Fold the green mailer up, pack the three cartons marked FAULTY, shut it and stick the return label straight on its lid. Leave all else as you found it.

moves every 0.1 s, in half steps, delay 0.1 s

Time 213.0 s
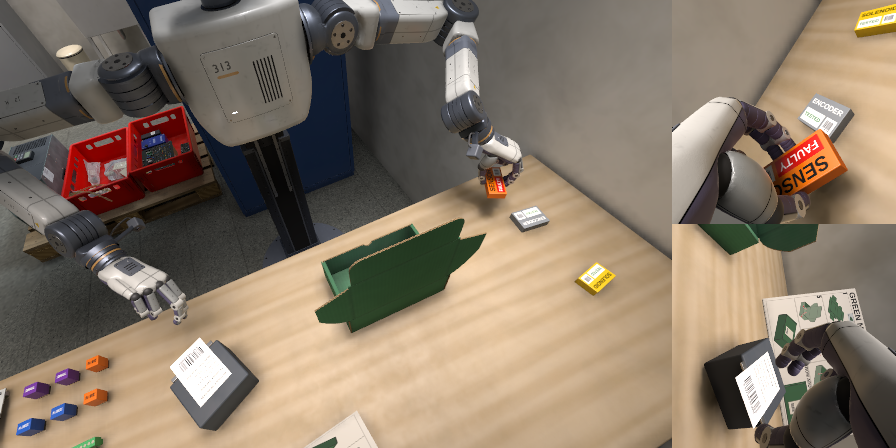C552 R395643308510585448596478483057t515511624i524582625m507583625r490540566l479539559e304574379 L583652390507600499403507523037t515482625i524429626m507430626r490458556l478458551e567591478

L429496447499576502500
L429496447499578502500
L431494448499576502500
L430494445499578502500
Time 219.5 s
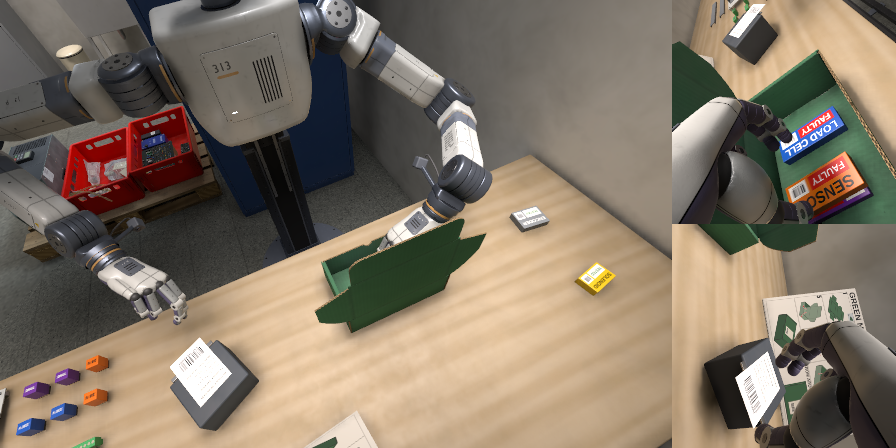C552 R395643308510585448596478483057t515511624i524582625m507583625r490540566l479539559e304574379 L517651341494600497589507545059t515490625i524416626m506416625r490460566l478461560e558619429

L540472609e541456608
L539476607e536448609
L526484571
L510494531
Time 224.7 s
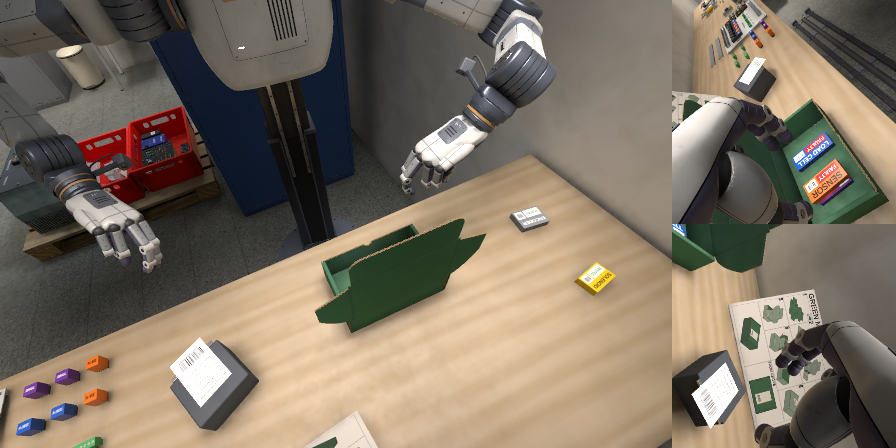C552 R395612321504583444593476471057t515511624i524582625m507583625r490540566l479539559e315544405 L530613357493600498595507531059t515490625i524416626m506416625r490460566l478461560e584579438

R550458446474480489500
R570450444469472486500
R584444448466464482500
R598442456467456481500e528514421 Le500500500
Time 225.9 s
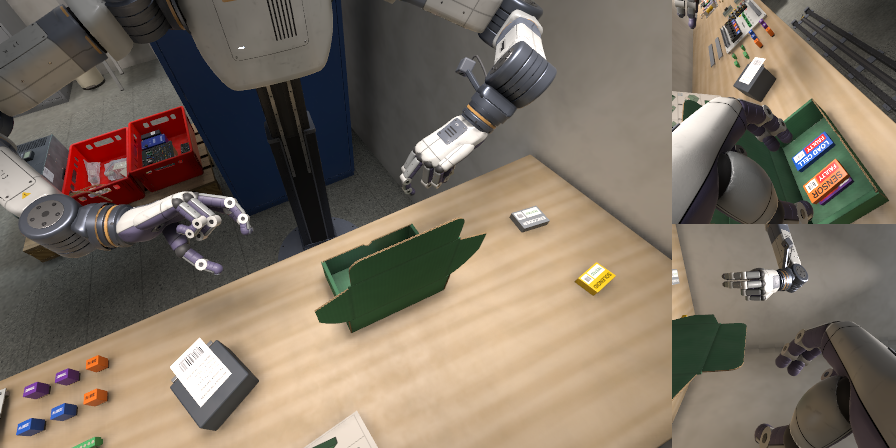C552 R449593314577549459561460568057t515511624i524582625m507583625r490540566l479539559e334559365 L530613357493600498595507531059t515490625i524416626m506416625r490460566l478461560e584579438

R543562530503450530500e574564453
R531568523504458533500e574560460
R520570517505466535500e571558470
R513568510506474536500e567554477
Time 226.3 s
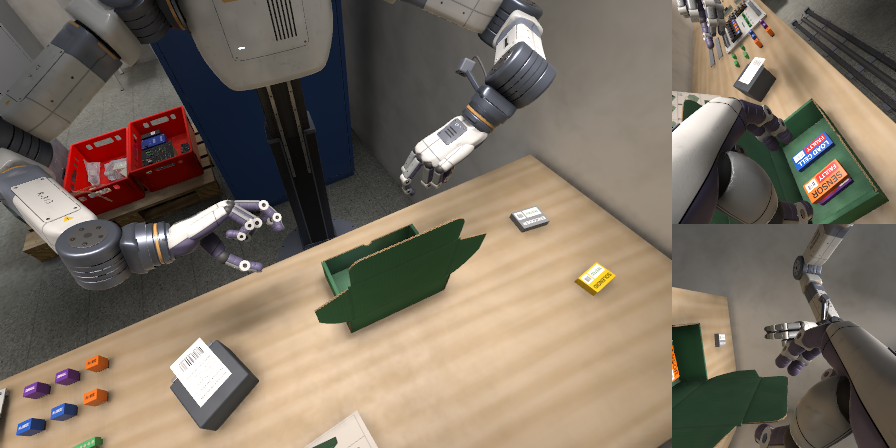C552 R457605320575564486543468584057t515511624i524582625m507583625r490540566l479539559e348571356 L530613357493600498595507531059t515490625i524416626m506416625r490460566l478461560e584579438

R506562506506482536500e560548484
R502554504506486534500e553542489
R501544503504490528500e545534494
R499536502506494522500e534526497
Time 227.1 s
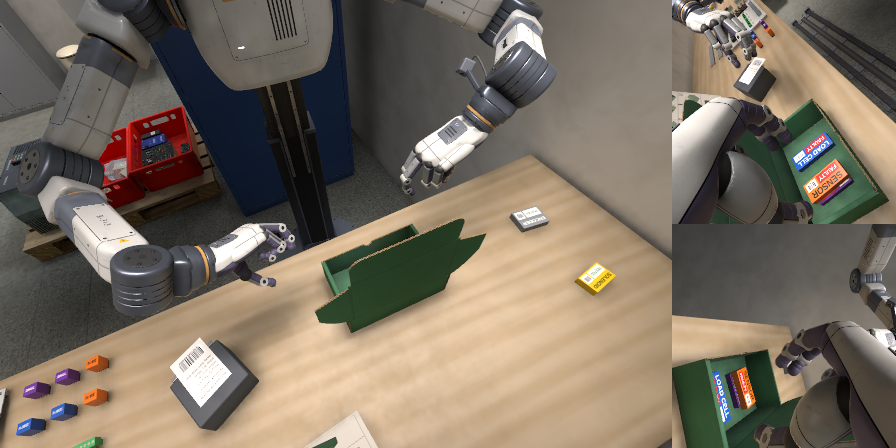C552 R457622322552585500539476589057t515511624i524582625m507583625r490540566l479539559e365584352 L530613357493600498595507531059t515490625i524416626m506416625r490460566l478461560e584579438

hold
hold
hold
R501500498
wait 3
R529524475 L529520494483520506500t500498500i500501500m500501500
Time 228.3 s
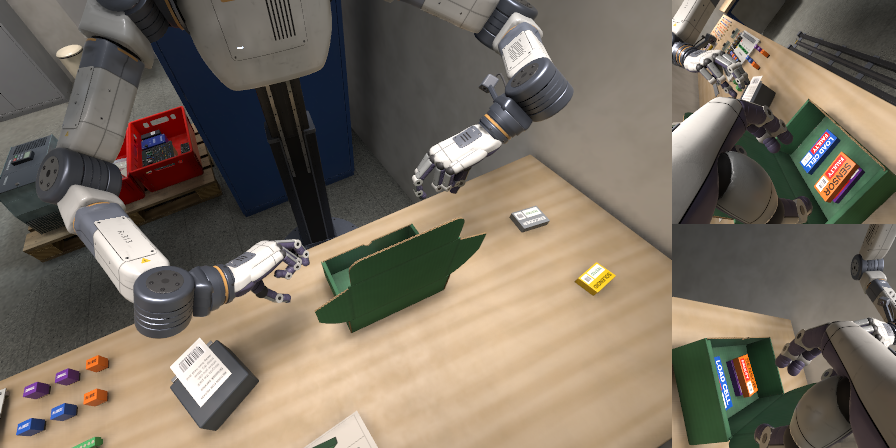C552 R464628315552585500540476588057t515511624i524582625m507583625r490540566l479539559e377586348 L538619355485597483598517509052t515486625i524418626m506419625r490460565l479461559e584581441

R539512437500508500500 L575552479456554516500m500499500
R522506459 L558542465465538512500
L543530446480522507500
L529520431490506501500
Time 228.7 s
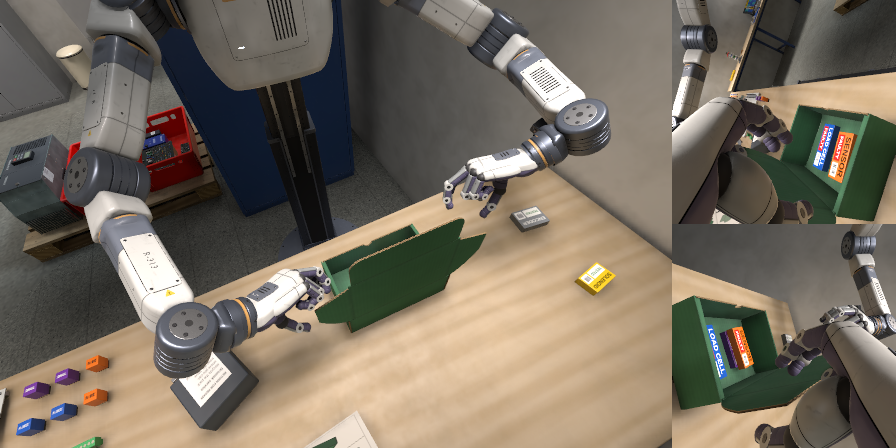C552 R473631303552585499543475587057t515511624i524582625m507583625r490540566l479539559e392583343 L552628350465587465592525471057t515489625i524418625m506418625r490460566l479461560e580587435

L519512428497498498500
L509506450
R500500500 L504502477501498498500
hold
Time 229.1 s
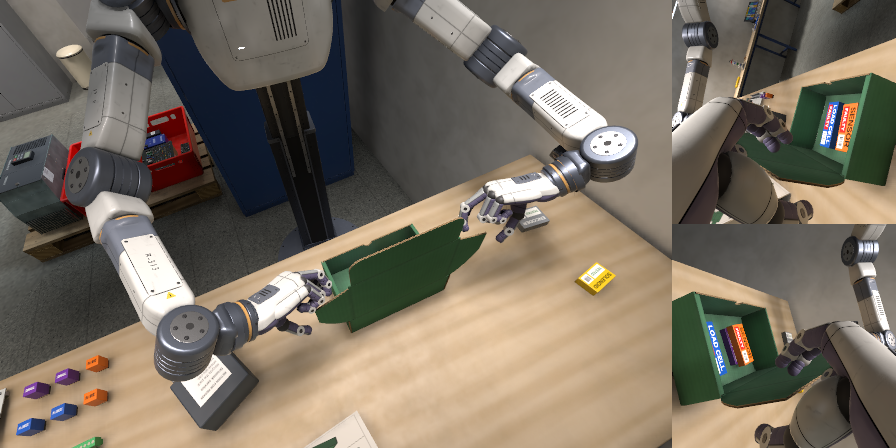C552 R473631302552585498543476587057t515511624i524582625m507583625r490540566l479539559e392583343 L556631338464585462592525468057t515489625i524418625m506417625r490460566l479461560e575589422

L502500501
hold
Re498492496
Re492478490
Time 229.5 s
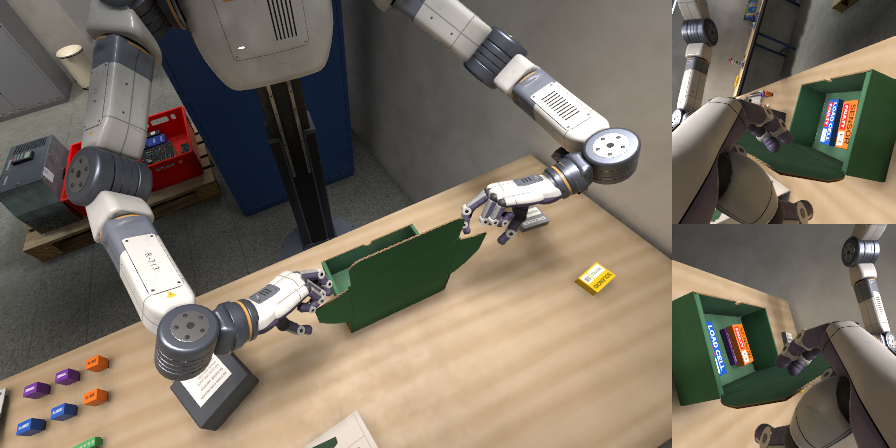C552 R473631303552586498543476587057t515511624i524582625m507583625r490540566l479539559e393583343 L557631337464585462592524469057t515489625i524418625m506417625r490460566l479461560e575589421

Re489466484
Re490460482
Re491460483
Re496460484
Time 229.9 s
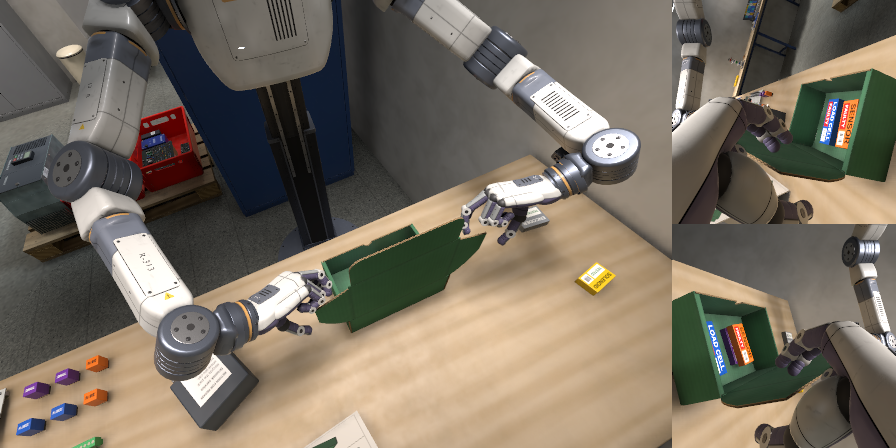C552 R473631303552586498543476587057t515511624i524582625m507583625r490540566l479539559e391578341 L556631337464585462592524469057t515489625i524418625m506417625r490460566l479461560e575589421

Re497460485
Re502458485
Re503458488
Re508458486
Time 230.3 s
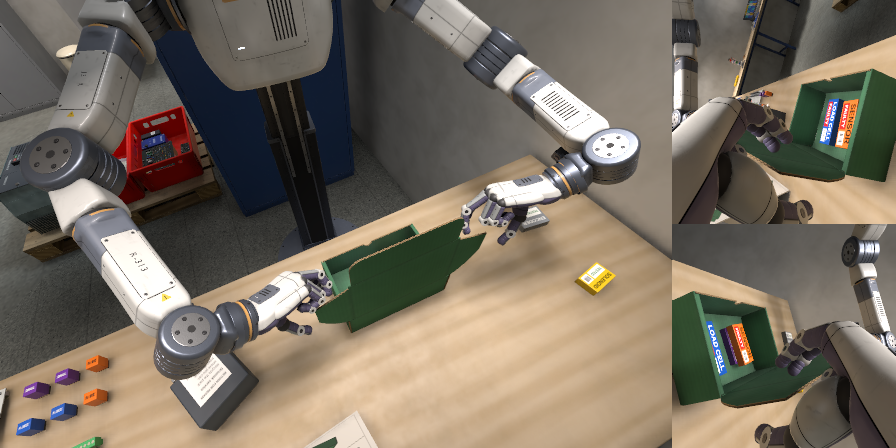C552 R473631303552586498543476587057t515511624i524582625m507583625r490540566l479539559e390570338 L556631337464585462592524469057t515489625i524418625m506417625r490460566l479461560e575589421

Re512460488
Re513460489
Re518460490
Re519462491
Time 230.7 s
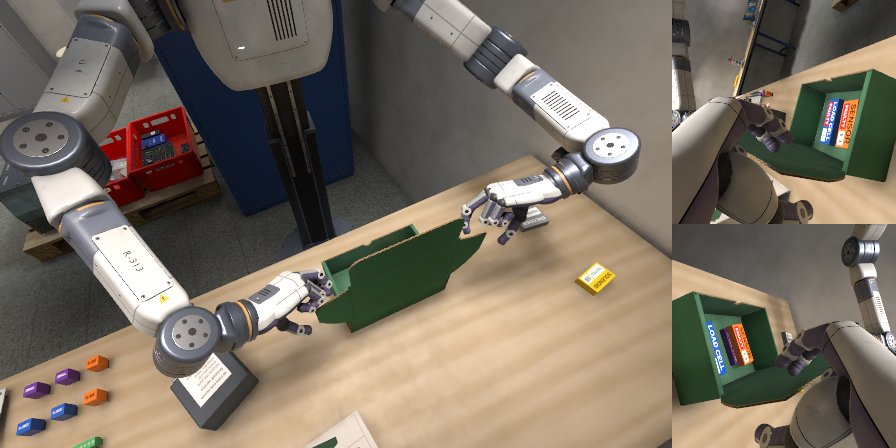C552 R473631303552585498543476587057t515511624i524582625m507583625r490540566l479539559e392562336 L557631337464585462592524469057t515489625i524418625m506417625r490460566l479461560e575589421

R503498499e523464493 L498500499
R517500507498514499500e499464495 L482502494500486500500
R538500518498532499500e470470499 L460502486498468499500
R547500527500544500500e455476501 L447500483498456499500
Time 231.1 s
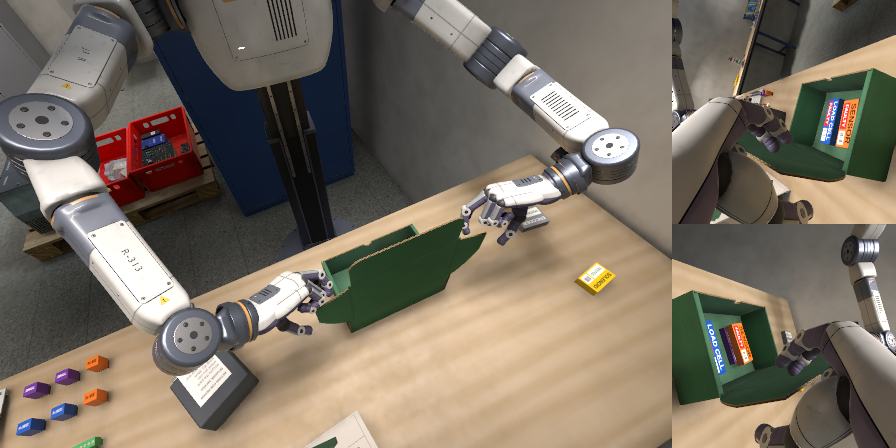C552 R474631302552585496545476586057t515511624i524582625m507583625r490540566l479539559e395555334 L556631337465585461592524471057t515489625i524418625m506417625r490460566l479461560e575590422

R547498527501548498500e456480504 L447496487497452501500
R530498527499556497500 L460498497499444502500
R516500528499568497500 L471502511499432502500e519496597
R506498529499574497500 L476502516499424502500t500499500
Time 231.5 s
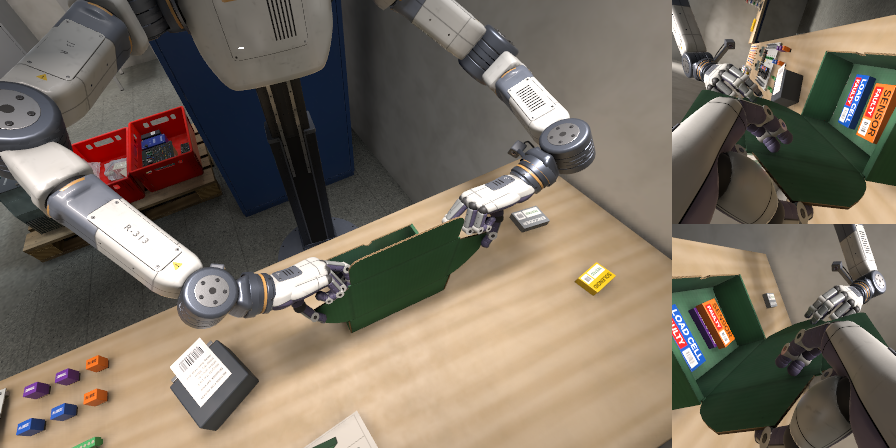C552 R482631307549585481570476568057t515510624i524582625m507583625r490540566l479539559e387551335 L547631334479585452597524501057t515490625i524418625m506417625r490460566l479461560e576593434

R507498532501576498500m499500500 L473500521499424502500t501500500
R512500530500570500500t501503501 L472500516499430502500t501496500i500502500m500502500l500500499
R515500525500560500500 L471500511497442501500t502491500i500504500m500504500r500500497l500500498e501496542
R517500522498552499500m499501500 L467500504496450502500t502488499i500506499m500505499l501500497e469542533
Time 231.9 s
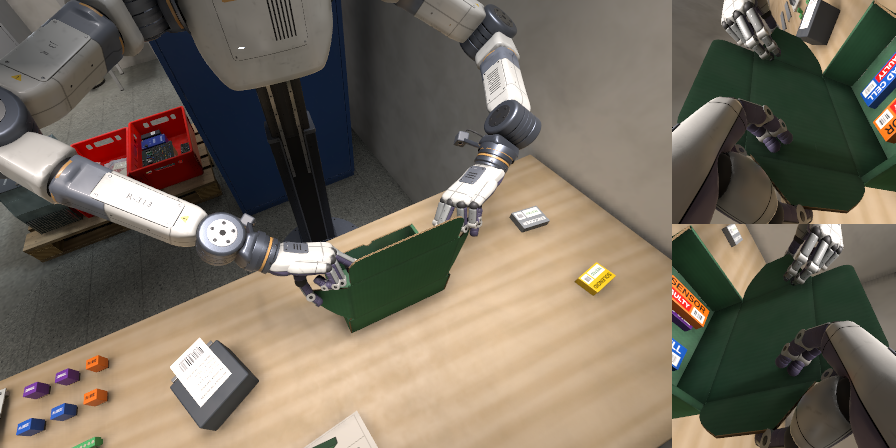C552 R482631312534585460593475528058t514509624i524582625m507582625r490540566l479539559e376552337 L543632337504585448586524546058t514491624i524418626m506418625r490460566l479461560e580589450

R521500524499550497500t501504500 L464500502497450501500t501499500i500498500m500498500r500500501l500500501e430590528
R528500528498554499500i500498500m500498500 L459500499499444502500t501502500r500500502e394622519
R535500527498550499500t501508500i500496500m500495500r500500498l500500498 L458500496500448500500l500500502
R542500527498538499500t501500500i500501500m501500500r499500500l501500500e560540496 L458500492500458500500
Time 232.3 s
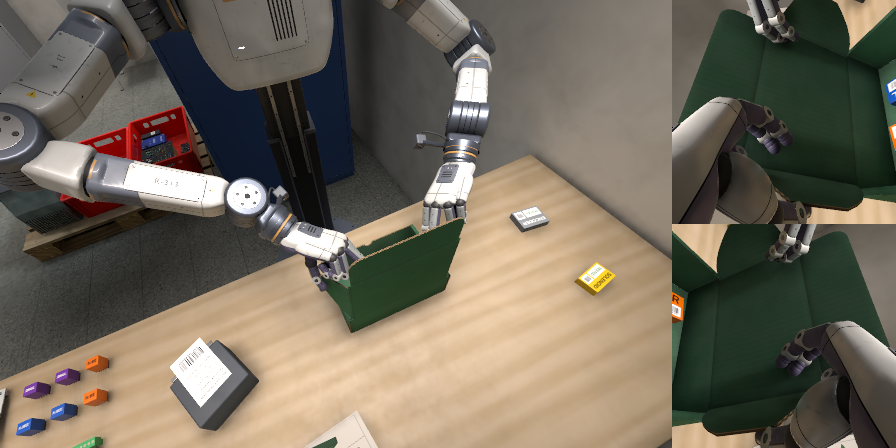C552 R485631316519585451597475495057t514510625i524582625m506582625r490540566l479539559e377560338 L537631338520585451566526571055t514489624i524419625m506419625r490460565l478461559e569601455

R545500522498522499500i500502500r500500501l500500501 L461500487501476498500t502500500
R547500518500506500500m500503500r500500501l500500501 L461500484t502499500
R539500513 L467500485500500500500t502498500
R524500507m500502500 L478500490t503497500
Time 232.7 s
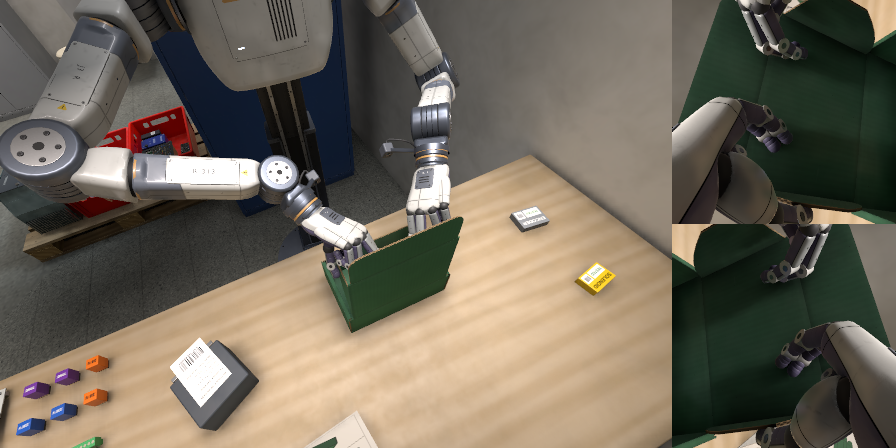C552 R492631320510585448594475478058t513509624i524582625m507582625r490540566l479539560e387566337 L530631336528585455551526582059t514492624i524418626m506418625r490460566l479461560e554615452

Rt503502500m500502500
Lt503496500
Rt503503500
Rm500502500
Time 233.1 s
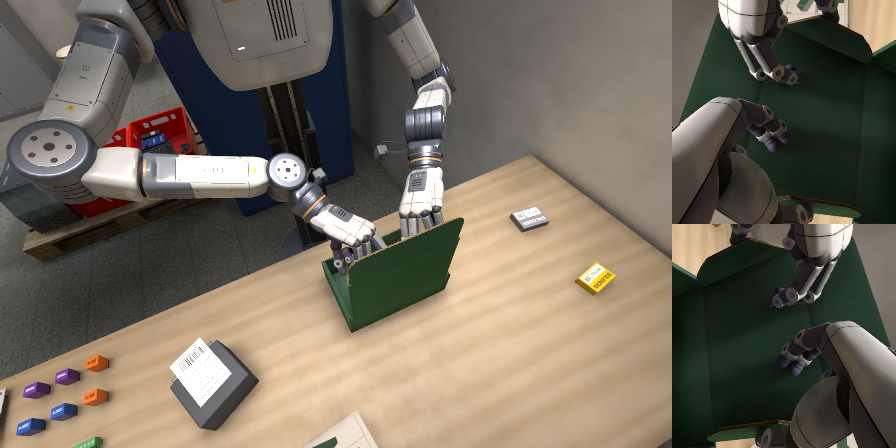C552 R495631321511585448594475478059t514509624i524582625m507582625r490540566l478539559e390567337 L527631335528585455552526581058t515491624i524418626m506417625r490460566l479461560e552616450

Lt502496501
Rt503504499
R494492499500496500500t503504500 L506494506500502500500
R478482494500492500500 L520484514500508500500t502497500
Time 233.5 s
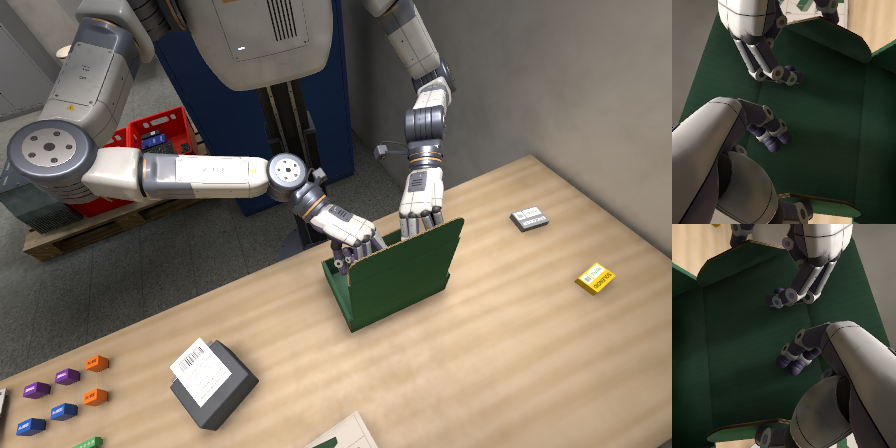C552 R495631321511585448594475479058t515510624i524582625m507583625r490540566l478539559e390567337 L527631335528585455552526581057t515489625i524418626m506417625r490460566l479461560e552616450

R465456493500478500500m499500500 L530460520500522500500
R461428496500458500500m500499500e431404494 L531430523501542498500
R469424501500454500500t500502500e442396496 L523424520501546498500
R481448501500468500500e470426499 L513446513500532500500t500499499
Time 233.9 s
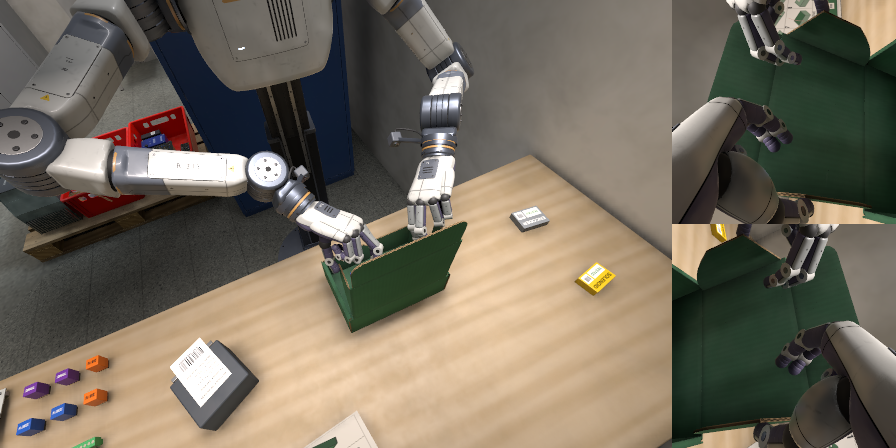C552 R490624321518585450596475492056t517512624i524582625m506584625r490540566l478539559e382558336 L531625338522585452563526573055t516488625i524418626m506417625r490460566l479461560e565606452

R495482501t498499500 L506480506t499502500
Rt498498500
Lt499502500
Lt499501500
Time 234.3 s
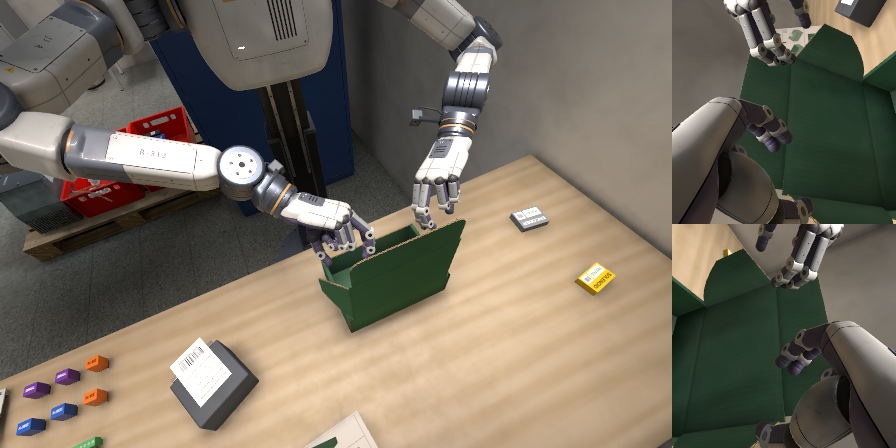C552 R488617321525585453597475506056t516512624i524582625m507583625r490540566l478539559e377549336 L533617339515585449573526564056t516488625i524418626m506417625r490460566l479461560e575596452

hold
hold
Re491520504
Re481546509
Re476560514
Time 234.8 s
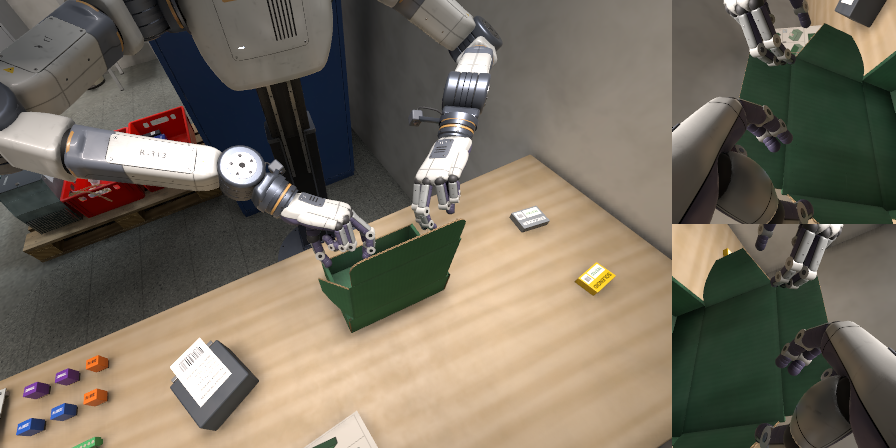C552 R488617321525585453597475506057t515511624i524582625m507583625r490540566l478539559e377549336 L533618339515585449572526564057t515489625i524418626m506417625r490460566l479461560e574596452

Re476564516
Re480564518
Re482570522
Re486570524 L500500500
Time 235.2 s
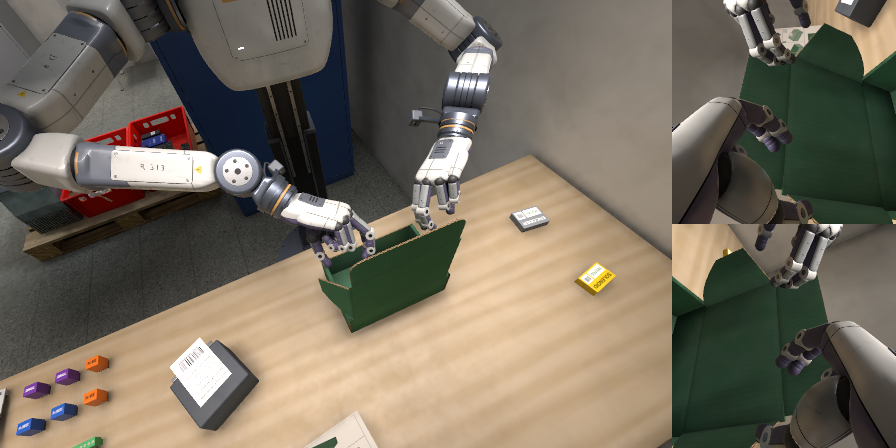C552 R488618321525585453597475505057t515511624i524582625m507583625r490540566l478539559e373561339 L533618339515585449572526564057t515489625i524418626m506417625r490460566l479461560e574596452

Re490556522
hold
hold
R500500500
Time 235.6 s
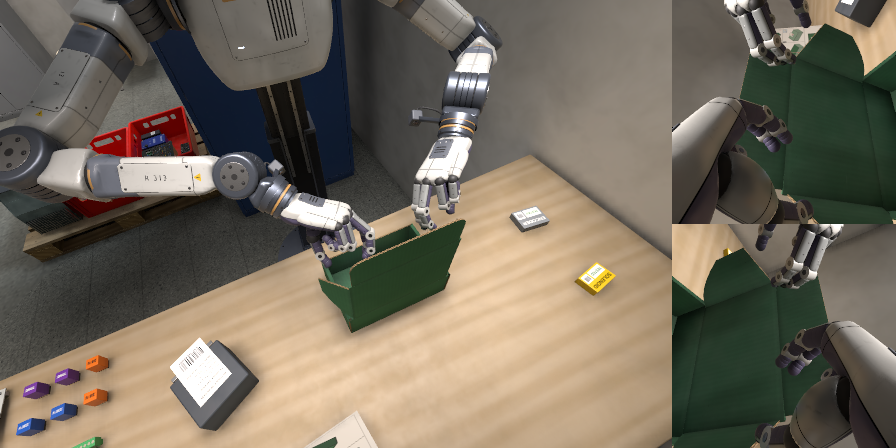C552 R488618321525585453597475505057t515511624i524582625m507583625r490540566l478539559e371571343 L533617339515585449572526564057t515489625i524418625m506417625r490460566l479461560e574596452

hold
hold
R500480504516520496500t500511500i500489500m500489500 L517510538517504507500t500490500i500511500m500511500
R499462506532542493500t500512500i500488500m500488500 L534520576533506515500t500488500i500512500m500512500e545428543
R501448510541558489500t500511500i500489500m500488500 L549526603546508520500t500489500i500511500m500511500e554402558
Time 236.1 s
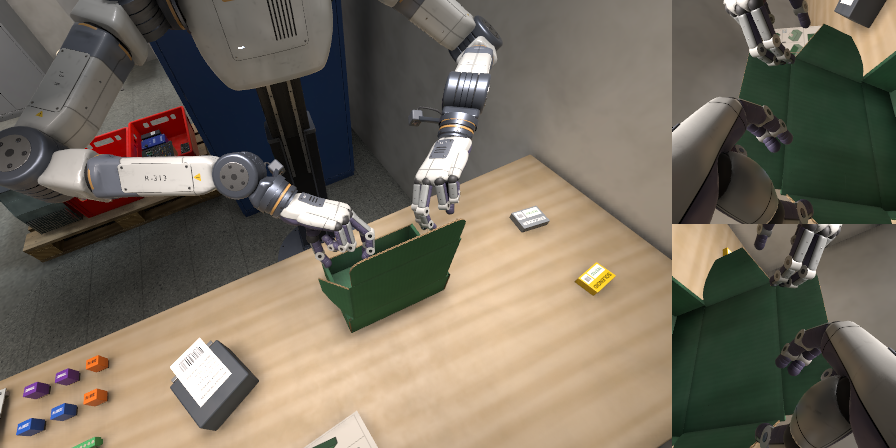C552 R488617321524586454597474502053t515513624i524580625m507581625r490540566l478539559e371572343 L533618341514586451573525564053t515487625i524420626m506420625r490460566l479461560e575594453

R500448512541560489500t501511498i500495499m500495499r500500499l500500499 L543532600544508519500t500497499i500502499m500502499
R498450511542560488500t500502500i500498500m500498500r500500499l501500500 L522550573531514511500t500493498i500504499m500504499r500500498l500499498
R500452507541560489500t500510498i499493499m500494499l501500499 L493576543514522504500t500500499i500501500m500501500r500500501l501500500
R520460505530558488500t502521493i499487497m499488496r500500497l500500498 L470598515500530496500t500496500i500504500m500503500r500500499l500500499
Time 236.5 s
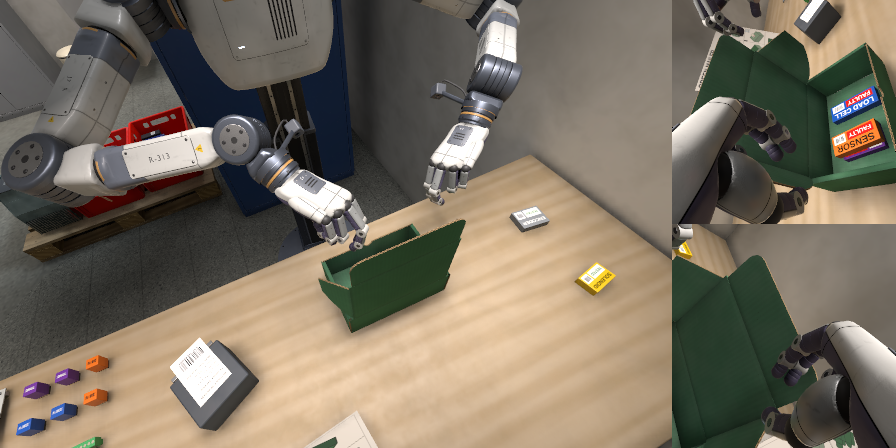C552 R488607324516595472587473459028t516527624i524569625m506570625r490540565l479539559e375576343 L540625360501597475574516565032t515477624i524430625m506429625r490460565l479461559e584578463

R549470503515556486500t500497500i500501500m500501500r500500501l500500501 L460608502491532492500t500494499i499504499m500504499r500500497l500500498
R585484506497554485500t499490502e621528495 L458606496487532490500t500501501i499500500m500501500r500500501l500500501
R610490507486552485500r500500502e651526503 L462598498486528492500t500502501i500497501m500498501r500500502
R623492508478552487500e668520515 L475564499490518494500i501497501m500497501r500500502l500500502
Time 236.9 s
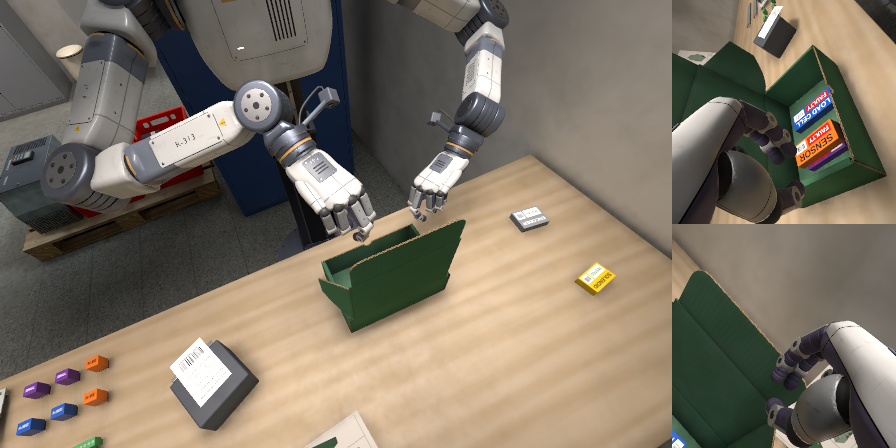C552 R495601324517596479562473427022t516530623i523566625m506567624r490540566l479539559e391580342 L533644361500596472586514549023t515472623i523434624m506434624r490460564l478461558e578589461

R616494508478548487500e659516529
R579496507483532490500
R535498504
hold
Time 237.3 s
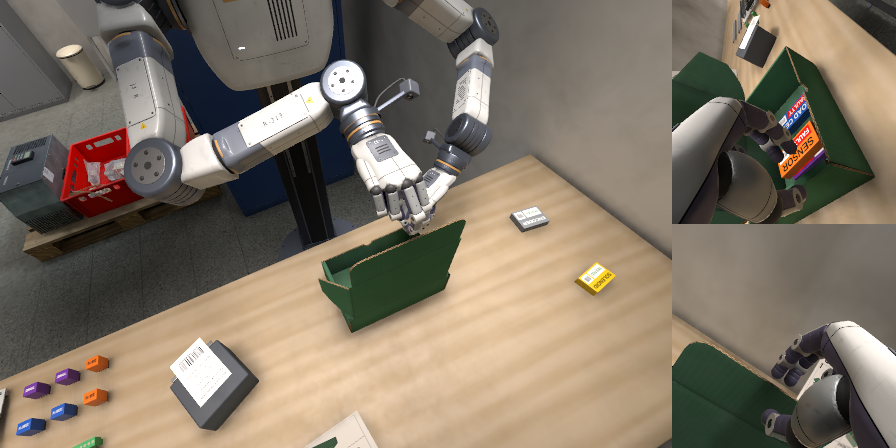C552 R516600325516591462535459416030t515524624i523569625m506569625r490540566l479539560e419583346 L530653361500595468590514541030t515475624i524431625m506431625r490460566l478461560e575594461

R497500498
hold
hold
hold
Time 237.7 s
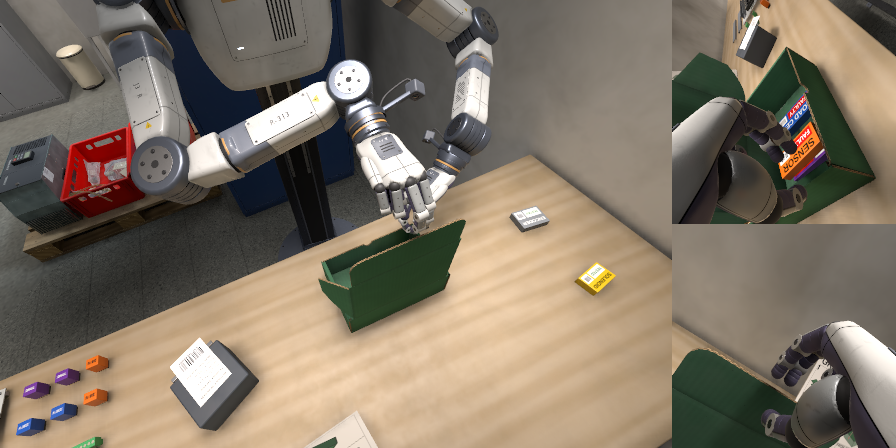C552 R516600325516591461534458416030t515524624i523569625m506569625r490540566l479539560e420583346 L530652361500595468590514541030t515475624i524431625m506431625r490460566l478461560e575594461

R503502502 L504502500
hold
hold
hold
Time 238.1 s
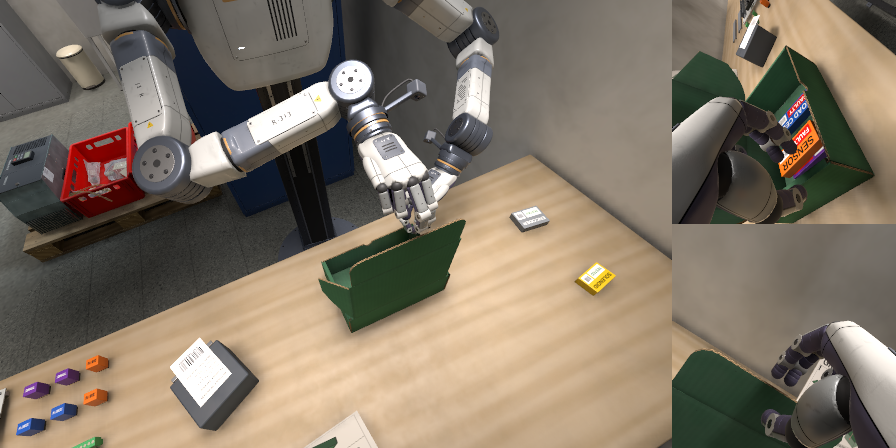C552 R517600325516591461534458416030t515524624i523569625m506569625r490540566l479539560e420583347 L531653361500595468590514541030t515475624i524431625m506431625r490460566l478461560e575594461

R503514495 L500516500
R506528490 L500530500
R506538485 L500542500
R506538482 L500542500
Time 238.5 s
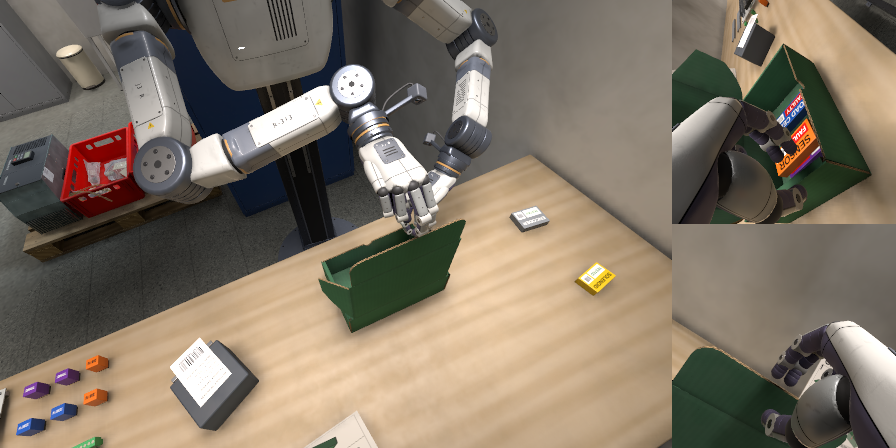C552 R517602325516591461534458416030t515524624i523569625m506569625r490540566l479539560e420584347 L531655361500595468590514541030t515475624i524431625m506431625r490460566l478461560e574595460

R505538484 L500542500
R506536485 L499540502
R505522491 L500526500
R502510497
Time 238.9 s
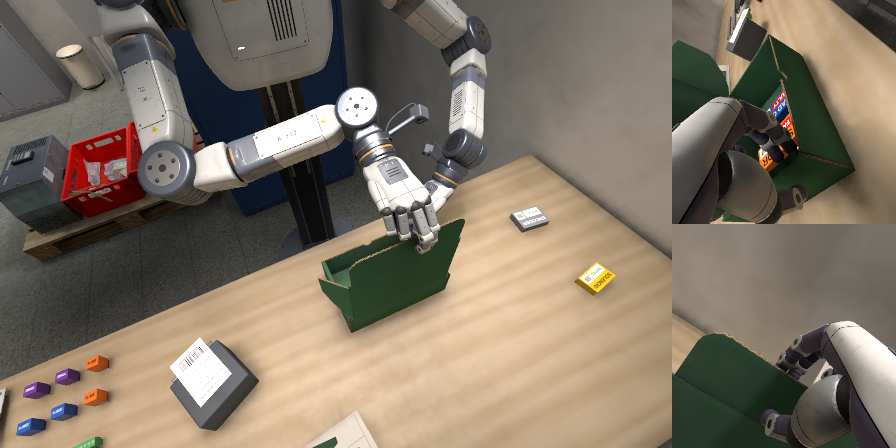C552 R518610322516591461534458416030t515524624i523569625m506569625r490540566l479539560e420587348 L531663361500595468590514541030t515475624i524431625m506431625r490460566l478461560e571599460

hold
hold
hold
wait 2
R498498499e500492496 L498500499
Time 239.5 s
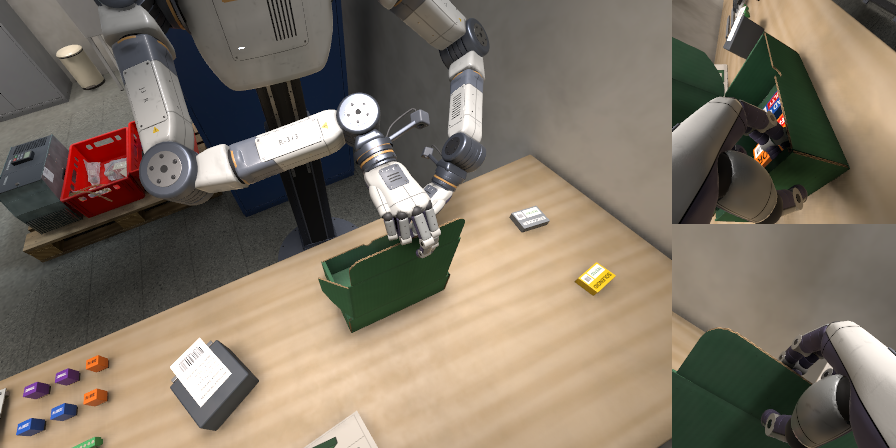C552 R519611321516591461534458416030t515524624i523569625m506569625r490540566l479539560e420588349 L531664361500595468590514541030t515475624i524431625m506431625r490460566l478461560e571599460

hold
hold
hold
Rt500504500i500496500m500496500 Lt500494500i500505500m500505500
hold
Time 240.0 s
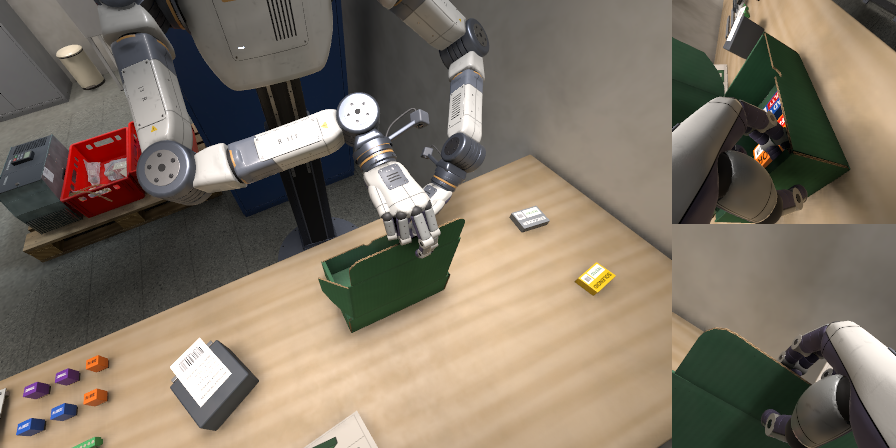C552 R518611321516591461534458416030t515524624i523569625m506569625r490540566l479539560e420587348 L530665361500595468590514541030t515475624i524431625m506431625r490460566l478461560e570599460

Rt500504500i500496500m500496500 Lt500494500i500505500m500505500
Rt500503500i500496500m500496500 Lt500495500i500506500m500505500
Rt500503500i500496500m500496500 Lt500496500i500505500m500505500
Rt500503500i500496500m500496500 Lt500496500i500506500m500505500
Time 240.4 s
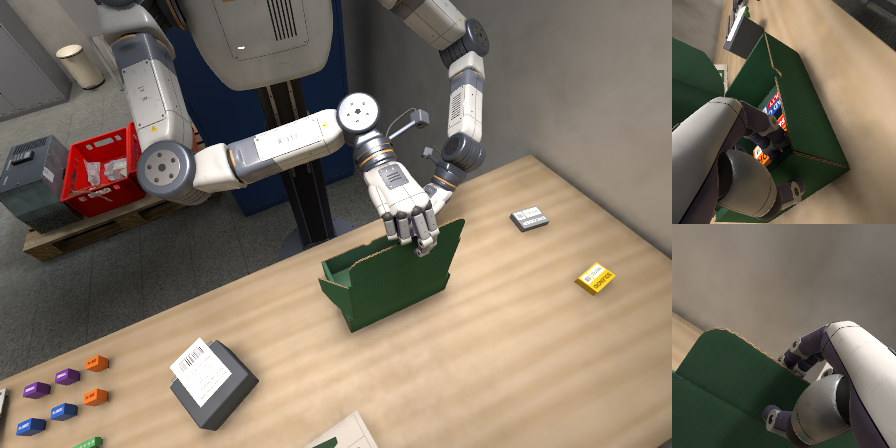C552 R518611321516591461534458416021t515529624i523564625m506565625r490540566l479539560e420587348 L531664361500595468590514541017t515469624i524437626m506437625r490460566l478461560e570599460

Rt500503500i500496500m500496500 Lt500496500i500506500m500505500
Rt500503500i500496500m500496500 Lt500495500i500506500m500506500
Rt500503500i500496500m500496500 Lt499500500m500501500
Rt500498500i500496500m500496500 Lt501487496i498506498m499505497r500500499l501500499
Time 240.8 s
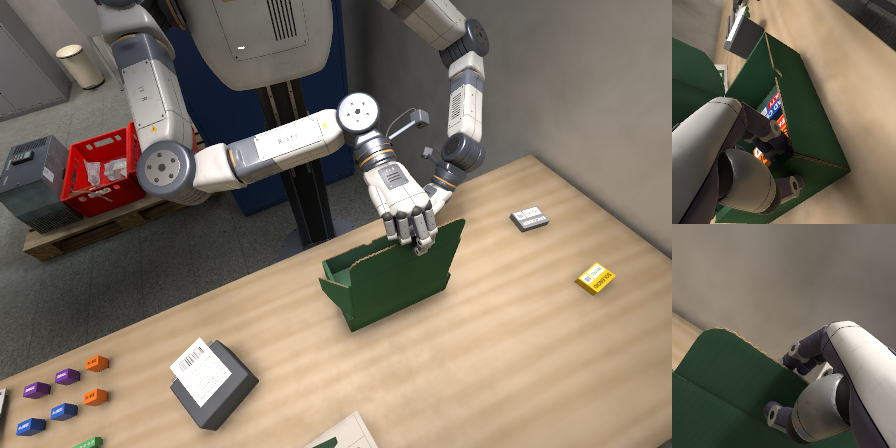C552 R518611321516591461534458416012t515532624i524559625m506560625r490540566l479539560e420587348 L530664361500595468590514541007t515465625i524443626m506442626r490460566l478461560e570599460

Ri500495500m500496500 Lt503475489i497511494m499511493r500500497l501500497
Ri500495500m500496500 Lt504466483i496516492m499515491
Ri500495500m500496500 Lt504468484r500500497l501500497
Rt500501500i500499500m499500500 Li496517493m499516492r500500497l501500497
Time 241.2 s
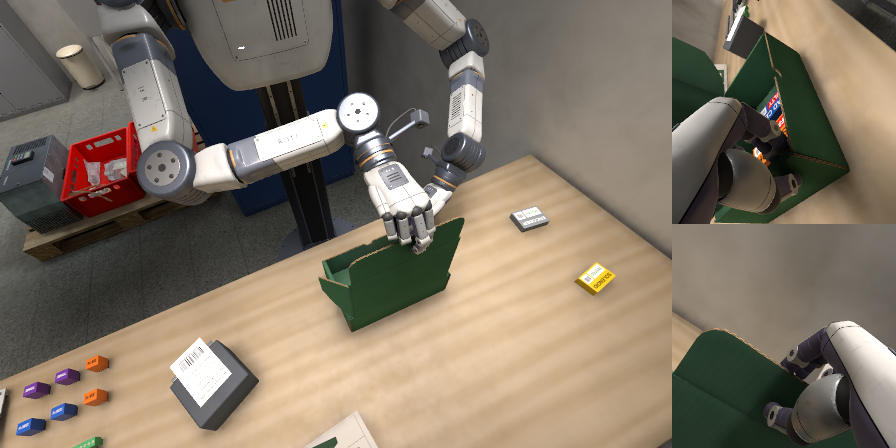C552 R519611321516591461534458416009t515531624i524554626m506555625r490540566l479539560e420587348 L531665361500595468590514541004t515462624i524444625m506443625r490460563l479461557e570599460

Rt501510498i499496498m500497498r500500499l500500499
Rt502521494i498491496m499492496r500500497l500500497 Lr500500497l500500498
Rt503530488i497487494m499487493l501500497 Lr500500497l500500498
Rt503529487i496486493m499488493r500500497
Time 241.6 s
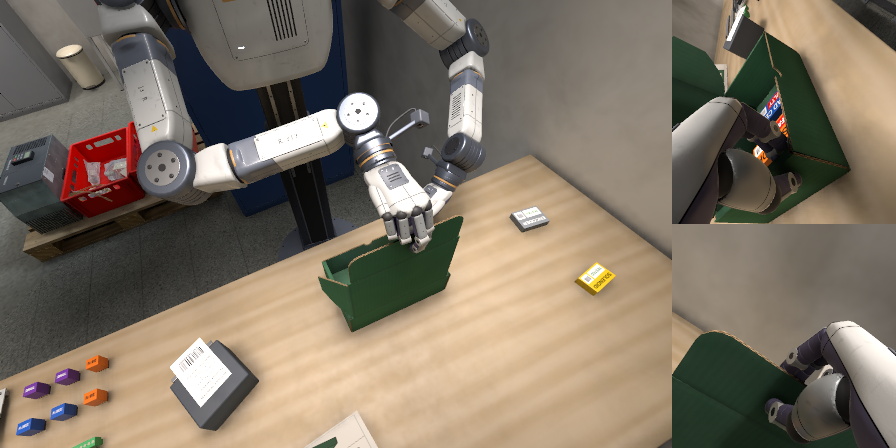C552 R518611321516591461534458416000t515536623i523550625m506551624r490540565l479539559e420587348 L531665361500595468590514541003t515462624i524444626m508443625r491460560l479461555e570599460

Rt503529487i495485493m499487493r500500497l501501497 Lr500499498l500499498
Ri494485493
Rr500500497l500500498
Rt503528486r500500497l500500498 Lt504469485r499499499l500499499
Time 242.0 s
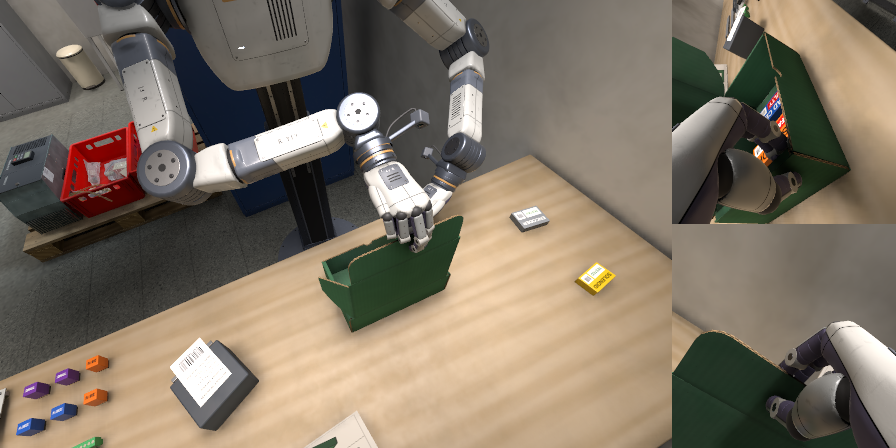C552 R518611321516591461534458416000t516537623i525550625m507550624r490540561l479540555e420587348 L531665361500595468590514541003t515462624i524444626m508443625r491460558l479460552e570599460

hold
hold
R496506507473502491500r500501498l500501498 L500502500r500498499l500499499
R492510514447502480500 L500506500
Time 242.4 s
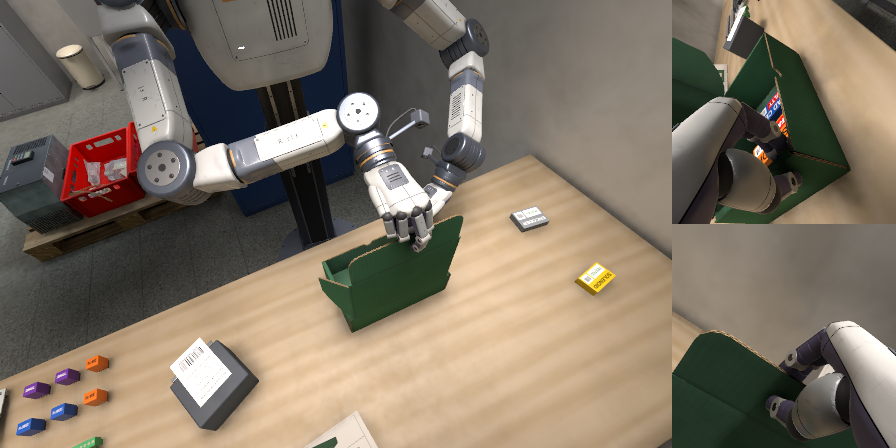C552 R518611321516591461534458416000t516537623i525549625m508550624r490540559l479540553e420587348 L531665361500595468590514541003t516462624i524444626m508443625r490459557l478459551e570599460

R486520531433500472500e477540519 L499508502
R483528536435498473500t503529486i494485492r499501499l500501499e484540523 L499510502
R484540535435498473500e494540529 L500510500502502501500
R489554523436500474500e509542536
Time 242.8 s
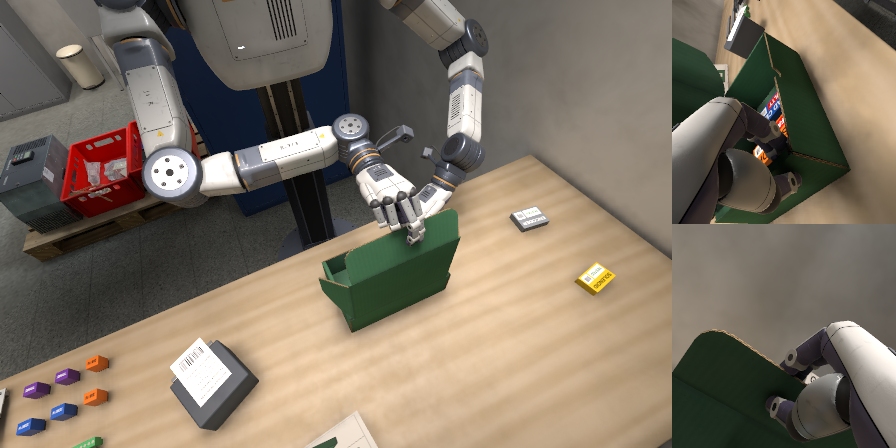C552 R517612325527568432525426437000t516537623i525550625m508550624r490541557l478541551e417593351 L530665361500594467590514541003t515462624i524444626m508443625r490457556l478458551e570600460

R494568510440500476500t503527487i494484492m497487492r500502499e522542541
R500578500445500479500e531548553
R504578489454500484500t503524488i494482491m497484490e535550562
R506570485466500487500e534548564
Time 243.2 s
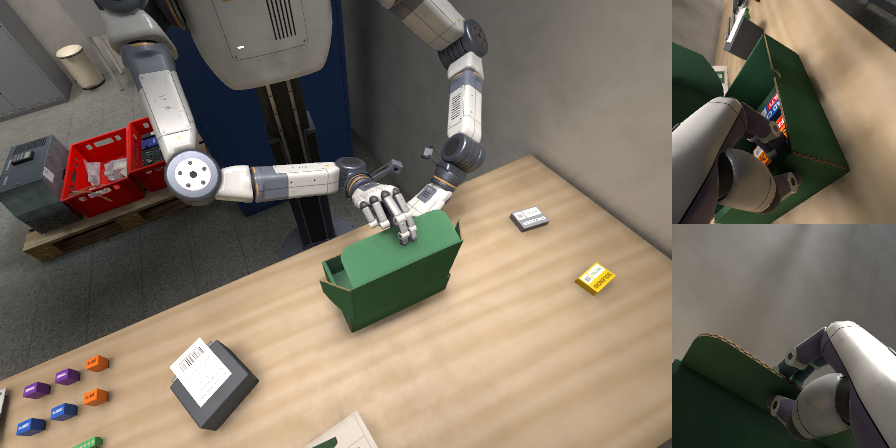C552 R516619328536531412511405471000t516539623i525551625m506551624r490543556l478542551e420600358 L530665361500594467590514540003t515462624i524444626m508443625r490457556l478458551e570600459

R503550488482500494500t504527487i494483492m499486492e521534547 Lt506469484m497516491
R500536493496500500500e506522529
Rt503528487i496483492m499484492e497512512
hold
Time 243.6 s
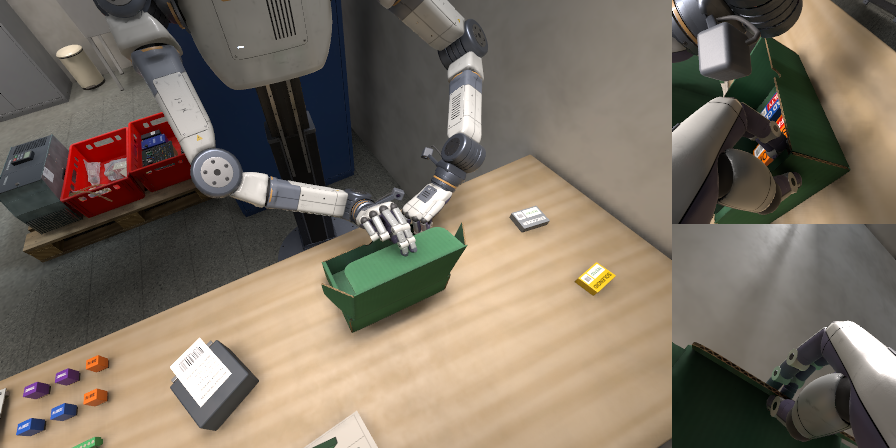C552 R516625327538511408504401490000t516539623i524553626m506554625r490543556l478542551e424606367 L530665361500594467590514540003t515462624i524445626m510443625r490457556l478458551e570600459

R501522494 Lm495517491
hold
hold
R499520497 Li497516493m498516492
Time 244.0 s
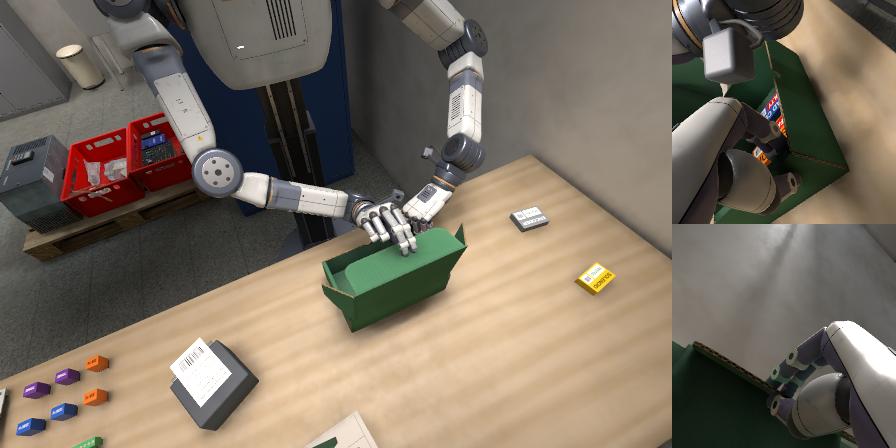C552 R516625326538510408503401490000t516539623i525553626m506554625r490543556l478542551e425607368 L530665361500595467590514540003t515462624i523445626m507443625r490457556l478458551e570600459

R496510507512500507500e476512502
R491500520516500509500e459518503
R486492531520500509500 Lt508469485m503514493
R482490538520500509500
